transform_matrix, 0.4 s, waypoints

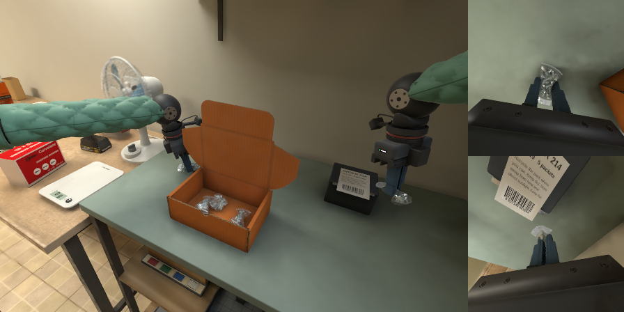R 840 -236 123, -8 -16 -98, 76 -65 4, 4. L 808 328 15, 17 -17 -97, -69 -72 0, 23. Base. Camera 307 -101 452, 76 39 -52, 47 -88 3
right matrix: 0.644 0.760 -0.080 0.840 0.745 -0.648 -0.160 -0.236 -0.174 0.043 -0.984 0.123; gripper: 0.004
left matrix: 0.699 -0.694 0.171 0.808 -0.673 -0.720 -0.170 0.328 0.241 0.003 -0.970 0.015; gripper: 0.023
base: 0.000 0.000 0.000

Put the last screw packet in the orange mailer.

right matrix: 0.798 0.600 -0.049 0.757 0.594 -0.798 -0.102 -0.173 -0.100 0.052 -0.994 0.123; gripper: 0.001
left matrix: 0.699 -0.693 0.175 0.807 -0.672 -0.721 -0.169 0.329 0.243 0.001 -0.970 0.015; gripper: 0.000
